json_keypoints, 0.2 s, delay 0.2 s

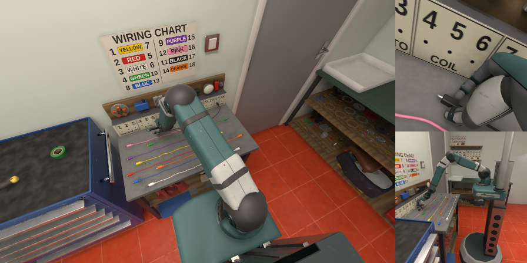R 668 200 15, 3 30 -95, 99 -10 0, 8, tips 16 31 125, 15 63 126, 6 44 74. Base. Camera 9 149 828, 57 -19 -80, -32 -95 0
{"arm": {"points": [664.0, 164.4, 129.8, 653.9, 201.2, 15.2, 681.6, 198.4, 15.2], "thumb": [15.8, 30.5, 124.7], "index": [15.1, 63.1, 125.8], "middle": [6.1, 43.6, 74.4]}, "base": [0.0, 0.0, 0.000]}

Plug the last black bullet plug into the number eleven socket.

{"arm": {"points": [664.3, 164.3, 129.7, 657.8, 201.0, 15.2, 677.7, 199.0, 15.2], "thumb": [14.8, 36.5, 124.7], "index": [16.2, 55.3, 125.9], "middle": [6.0, 43.6, 74.5]}}
